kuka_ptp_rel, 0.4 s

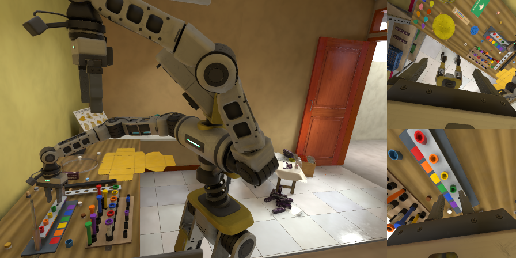R joints 79 48 -100 53 95 -71 -47, 534 -427 102, 0 0 -100, 79 -62 0, 35. L joints 150 0 -137 44 -21 111 -149, 440 78 611, 0 0 -100, 0 -100 0, 110. Torso joints 462. Base. Camera 515 575 693, -55 -79 -27, -83 55 7

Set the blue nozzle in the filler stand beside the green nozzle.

R: PTP_REL {A1 4.08, A2 16.30, A3 -3.06, A4 29.50, A5 -5.61, A6 0.39, A7 13.83}
L: PTP_REL {A1 0.15, A2 0.25, A3 -0.14, A4 0.82, A5 0.09, A6 -0.56, A7 0.06}
SET_torso({t1 2.0})
